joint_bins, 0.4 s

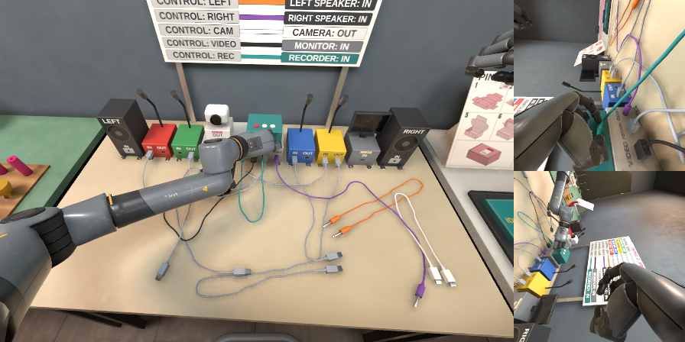R joints 9 58 35 98 -83 78 100, 527 -408 394, 72 -5 -69, 31 91 26, 8, tips 17 29 107, 25 64 108, 6 44 75, -13 41 66. L joints 43 40 -66 93 -1 -18 9, 660 -21 96, 79 -7 -61, -9 97 -23, 8, tips 17 -30 108, 25 -64 109, 6 -44 68, -13 -42 61. Torso joints 631. Base. Head 0 50. Camera 127 0 601, 64 0 -77, 0 -100 0

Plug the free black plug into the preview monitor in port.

128 128 128 128 128 128 128 23 128 128 128 128 128 128 128 128 128 128 128 128 130 136 127 144 131 119 130 21 128 128 128 128 128 128 128 127 131 128 129 131 128 128 128 128 128 128
